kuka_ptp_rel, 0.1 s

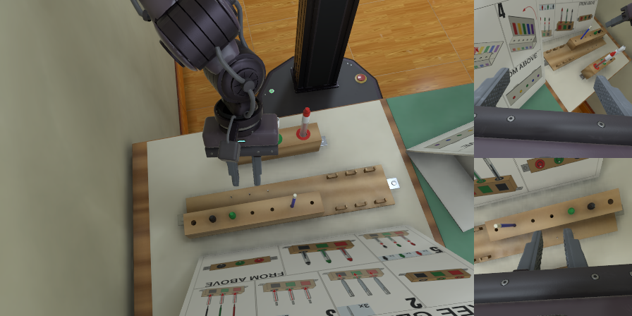R joints 55 60 -77 94 -52 -29 -63, 535 -309 890, 37 -3 -93, -11 -99 0, 26. L joints -39 57 11 128 -32 0 -116, 401 180 999, 55 -66 -51, -59 -74 33, 110. Torso joints 830. Base. Camera 740 -288 1426, -41 -6 -91, 9 99 -11

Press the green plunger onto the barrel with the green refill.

R: PTP_REL {A1 -0.52, A2 -2.13, A3 -0.31, A4 -5.12, A5 1.71, A6 1.12, A7 -1.36}
